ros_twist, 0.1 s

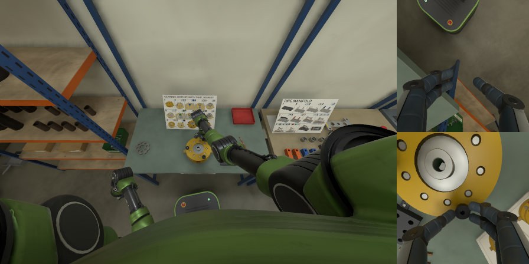R 548 -139 910, 1 0 -100, 86 51 1, 22, tips 0 -21 143, 12 18 146, -12 17 146. L 263 388 927, 0 0 -100, -57 82 0, 35, tips 0 27 146, 12 -25 147, -12 -25 147. Base. Head -11 60. Camera 99 -12 1828, 49 -9 -87, -19 -98 0

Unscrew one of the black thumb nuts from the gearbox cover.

right_twist: {linear: {x: 0.000, y: -0.003, z: 0.001}, angular: {x: 0.01, y: -0.03, z: -2.21}}
right_gripper: {position: 0.019}
right_thumb: {thumb_x: 0.000, thumb_y: 0.000, thumb_z: 0.000}
right_index: {index_x: 0.000, index_y: 0.000, index_z: 0.000}
right_middle: {middle_x: 0.000, middle_y: 0.000, middle_z: 0.000}
left_twist: {linear: {x: 0.000, y: 0.000, z: 0.000}, angular: {x: 0.00, y: 0.00, z: 0.00}}
left_gripper: {position: 0.034}
left_thumb: {thumb_x: 0.000, thumb_y: 0.000, thumb_z: 0.000}
left_index: {index_x: 0.000, index_y: 0.000, index_z: 0.000}
left_middle: {middle_x: 0.000, middle_y: 0.000, middle_z: 0.000}
cmd_vel: {linear: {x: 0.000, y: 0.000}, angular: {z: 0.00}}
head: {pan: 0.00, tilt: 0.00}
